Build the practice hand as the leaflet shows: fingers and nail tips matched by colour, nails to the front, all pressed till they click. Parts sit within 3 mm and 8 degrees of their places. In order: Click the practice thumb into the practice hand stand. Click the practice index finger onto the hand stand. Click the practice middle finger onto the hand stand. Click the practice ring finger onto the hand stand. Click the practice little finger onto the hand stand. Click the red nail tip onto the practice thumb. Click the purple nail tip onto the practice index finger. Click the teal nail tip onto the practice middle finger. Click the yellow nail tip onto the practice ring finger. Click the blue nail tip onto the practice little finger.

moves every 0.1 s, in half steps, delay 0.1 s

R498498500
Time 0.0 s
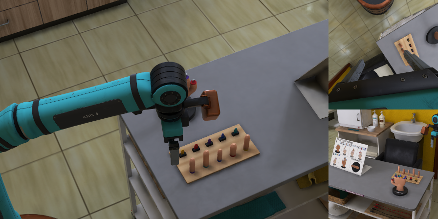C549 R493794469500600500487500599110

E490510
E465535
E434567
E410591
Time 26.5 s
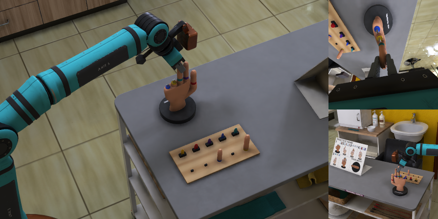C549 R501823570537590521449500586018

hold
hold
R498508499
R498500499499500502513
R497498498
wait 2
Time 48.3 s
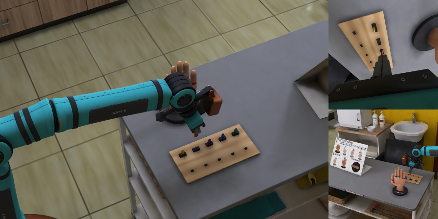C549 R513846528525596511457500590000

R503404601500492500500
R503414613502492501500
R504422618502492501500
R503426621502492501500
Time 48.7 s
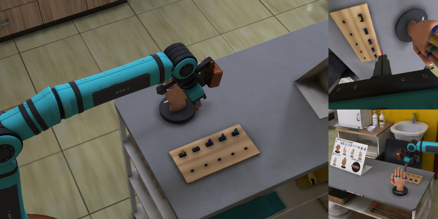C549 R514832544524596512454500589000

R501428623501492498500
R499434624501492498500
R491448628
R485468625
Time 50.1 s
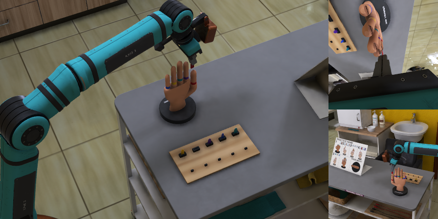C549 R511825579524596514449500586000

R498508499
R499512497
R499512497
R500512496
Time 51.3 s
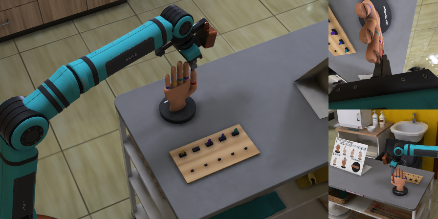C549 R512830578524596514449500586000

hold
hold
R498502499
R498498499500498500515
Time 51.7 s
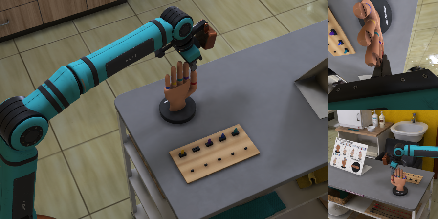C549 R512831578524596514449500586000

hold
hold
R498494496500500500500
R499490495
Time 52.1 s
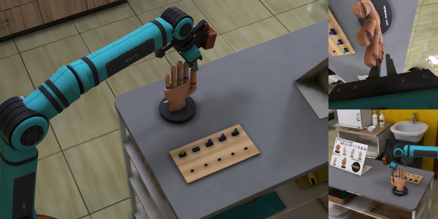C549 R512832579524596514449500586015

R501464491
R506440482
R523438451501502498500
R537462415
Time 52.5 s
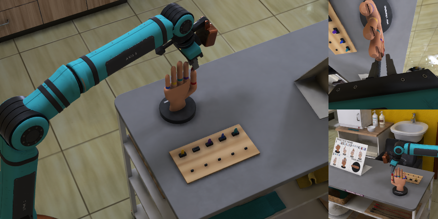C549 R513825576524596514449500586015

R540504389502504497500
R532542379503506495500
R524568380504508493500
R518582379503508490500
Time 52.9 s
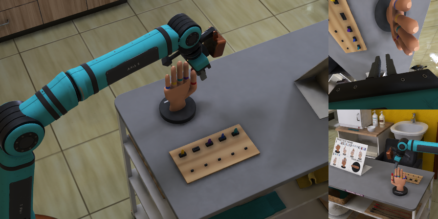C549 R519829559526595515451500587015

R516586381503508490500
R517588382503510490500
R516592384505510491500
R516596391504508493500
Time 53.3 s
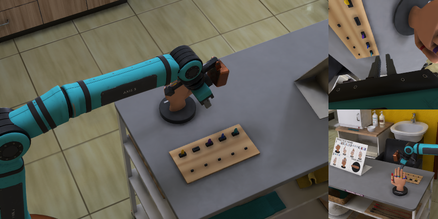C549 R522843541531594516456500590015

R511592410503506495500
R509582431
R505554458
hold
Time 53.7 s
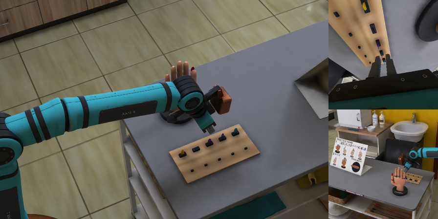C549 R524857529534593516458500591015

R500510491
hold
hold
hold
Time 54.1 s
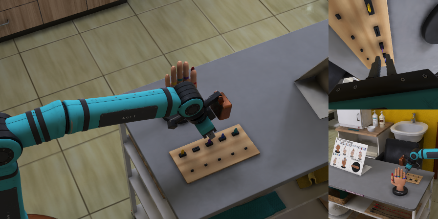C549 R524858528534593516458500591015

R498514499
R496530498
R496538498
R499536497
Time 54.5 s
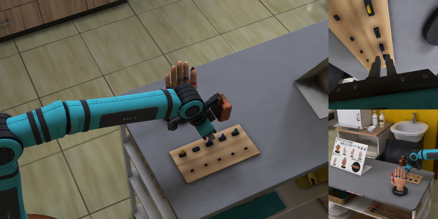C549 R524862528534593516458500591015

R499522497
hold
hold
R498498499500500500485
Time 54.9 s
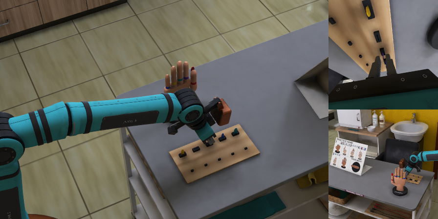C549 R524865528534593516458500591015

hold
hold
hold
R498496499
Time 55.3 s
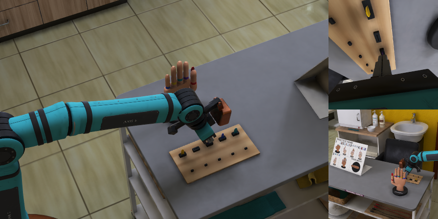C549 R524865528534593516458500591000

R498486499
R498472499
R498444499
R498416499
R495386506
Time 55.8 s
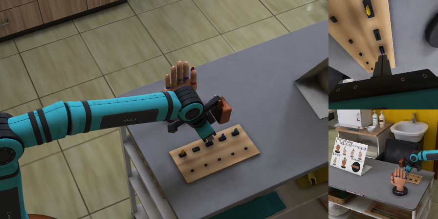C549 R524861528534593516458500591000

R490368517
R484360534500498500500
R476362553500496500500
R469372572500492500500
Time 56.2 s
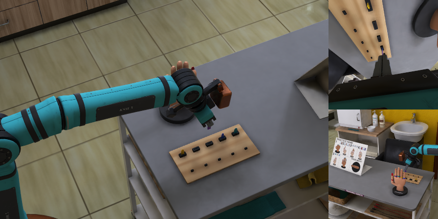C549 R522841531534593516458500591000

R463382587500492500500
R459390598500490500500
R455394603500492500500
R455398605500492500500
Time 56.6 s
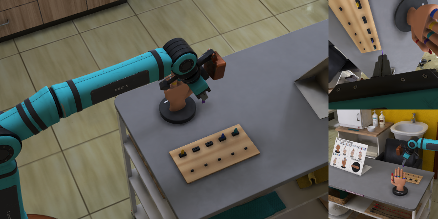C549 R517823545533593517454500589000

R452402608502492501500
R450420616502492501500
R450444619
R456484601
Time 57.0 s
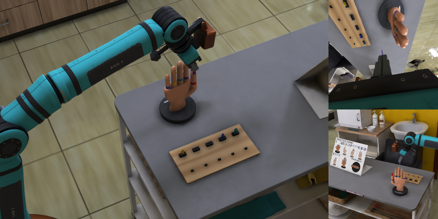C549 R510808562532593518450500587000

R466516575
R479526543
R489518519
hold
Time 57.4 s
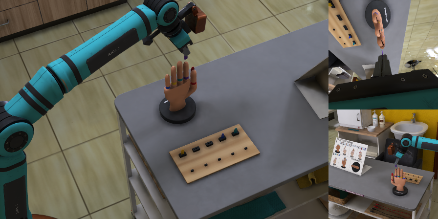C549 R505810574532593518449500586000

hold
hold
hold
R498500499
R498504499
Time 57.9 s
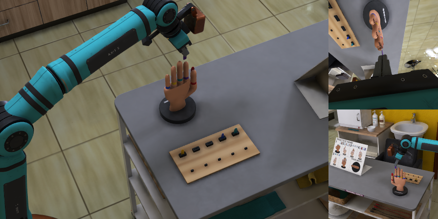C549 R505811575532593519449500586000

R498510496
R498512496
R499512495
R500512496
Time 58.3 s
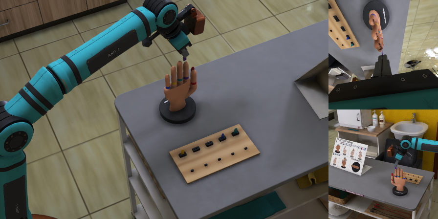C549 R505812574532593519449500586000

R500512496
R499512497
R498512496
R497512498
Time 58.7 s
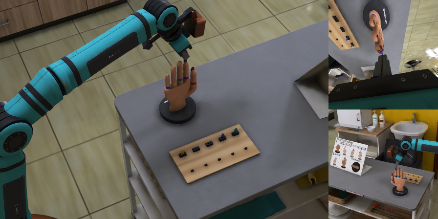C549 R505815574532593519449500586000

R498514499
R498516499
R498518499
hold
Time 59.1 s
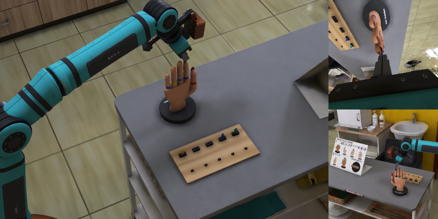C549 R505816574532593519449500586000

R500514500
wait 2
R498502499
R498498499500500500515
hold
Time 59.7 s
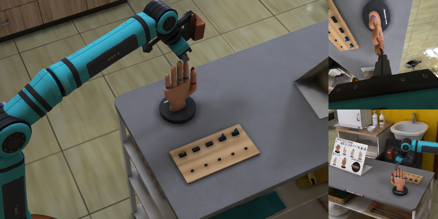C549 R505817574532593519449500586000

hold
hold
R498490496
R500464493
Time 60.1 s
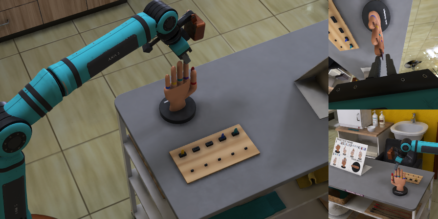C549 R505817574532593519449500586015

R507440483
R527440453
R551464426
R570512413501502498500
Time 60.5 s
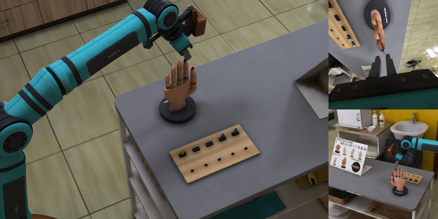C549 R507810571532593519449500586015

R578554418502504497500
R580586427503506495500
R579600432501508494500
R580604433501508494500
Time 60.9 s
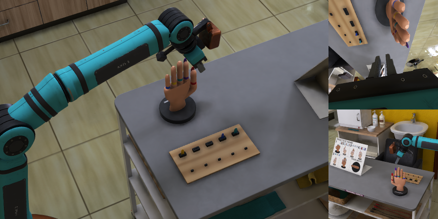C549 R519819559534592519451500587015

R580606435501508494500
R579606434502508496500
R578606435502508496500
R575610437502508496500
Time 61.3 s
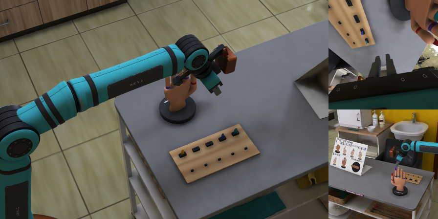C549 R532836549537591519455500589015

R573610440503506495500
R560602449
R544586459
R526558473
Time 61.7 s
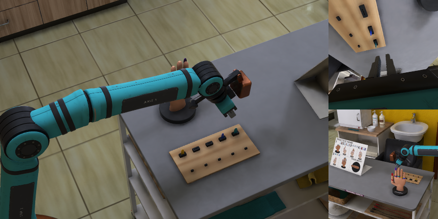C549 R543853540539590519457500590015

hold
hold
hold
hold
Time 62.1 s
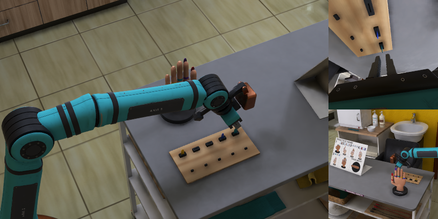C549 R546858538539590519457500590015

hold
R500514500
R500530500
R500538500
R498536499
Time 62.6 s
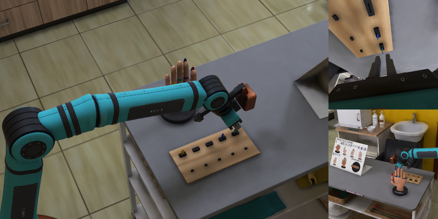C549 R546861538539590519457500590015

R498522499
hold
hold
R497500496500500500485
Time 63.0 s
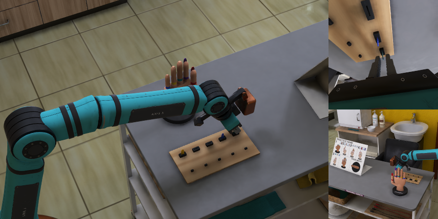C549 R546865538539590519457500590015

hold
hold
hold
R498496499
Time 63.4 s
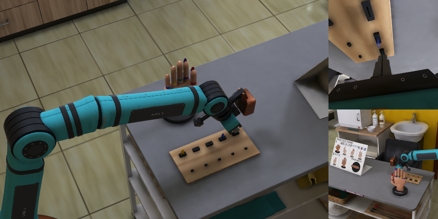C549 R546866538539590519457500590000

R498486499
R498472499
R498444499
R498418499
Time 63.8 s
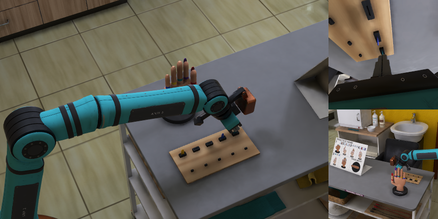C549 R546862538539590519457500590000

R495390502
R486372507
R473362516
R457362526500498500500
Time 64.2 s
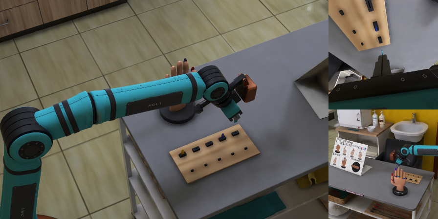C549 R544845539539590519457500590000

R439372540500496500500
R426384549500494500500
R415394557500492500500
R409400562500492500500
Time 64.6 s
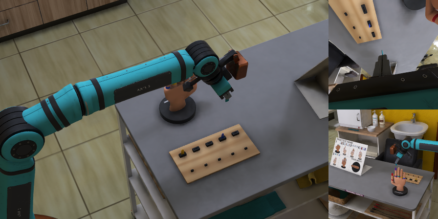C549 R534826546539590519455500589000

R407404565500492500500
R405408566500492500500
R402408566500492500500
R400414566
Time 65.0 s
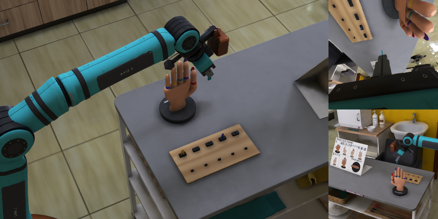C549 R520811557538590521451501587000

R395430570502494501500
R393452570
R409490558
R433520544
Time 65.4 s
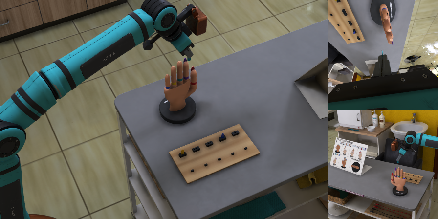C549 R504803568538590522449501586000

R461528523
hold
R490506501
hold
